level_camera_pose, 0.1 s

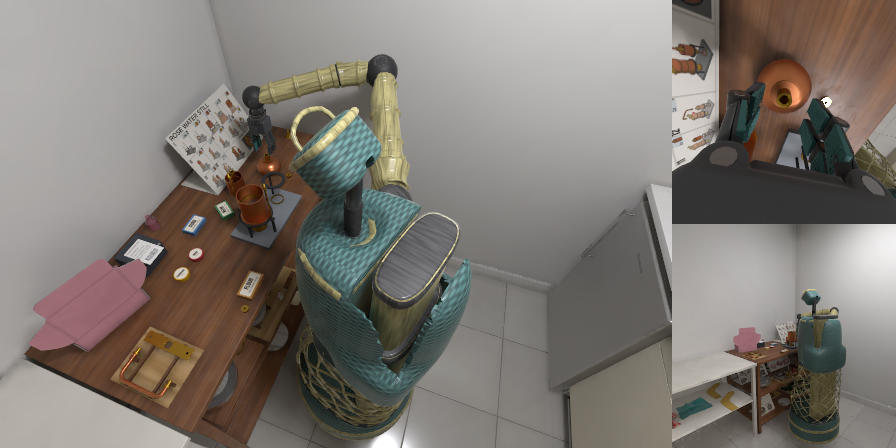R -319 955 1189, 0 100 0, 93 0 -37, 57. Base. Camera 1091, -1 78 62, 100 1 0
R420739547500600500593500463057 B500500500

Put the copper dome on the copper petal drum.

R420746547500600500593500463048
